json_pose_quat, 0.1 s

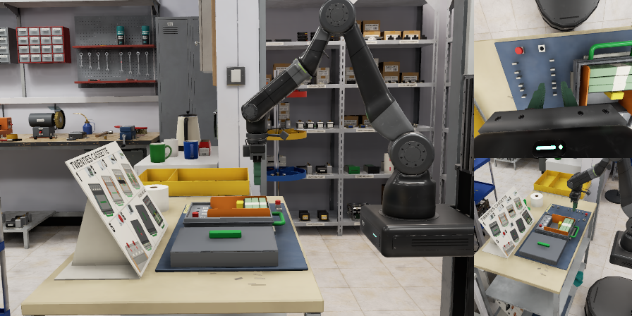R 490 -171 122, 0 1 -100, 0 100 1, 32. Base. Camera 550 1384 413, 0 -99 -14, -100 0 -1
{"arm": {"position": [0.490, -0.171, 0.122], "rotation": [0.002, 0.002, 1.000, 0.003], "gripper": 0.032}, "base": [0.000, 0.000, 0.000]}

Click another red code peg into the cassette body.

{"arm": {"position": [0.456, -0.211, 0.123], "rotation": [0.000, 0.003, 1.000, 0.000]}}
